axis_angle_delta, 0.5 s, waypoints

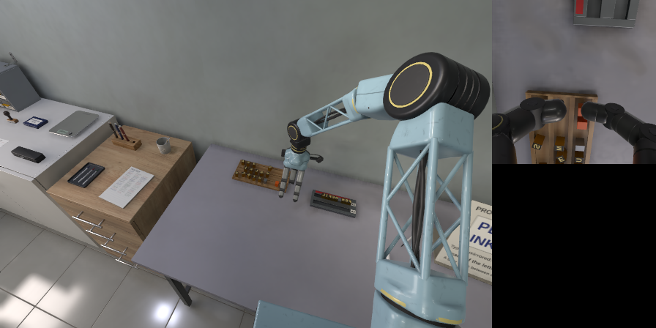R 748 193 828, 4 -3 -100, -100 7 -4, 16, tips 0 -21 158, 30 124 157, 0 18 160, -30 120 161. Camera 18 224 1645, 67 17 -72, 25 -97 0

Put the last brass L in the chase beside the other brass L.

position: 2.6 12.0 -0.3; rotation: 0.76 0.64 -0.08 1.1; gripper: 1.7; thumb: 0.0 0.0 0.0; index: 0.0 0.0 0.0; middle: 0.0 0.0 0.0; ring: 0.0 0.5 -0.5
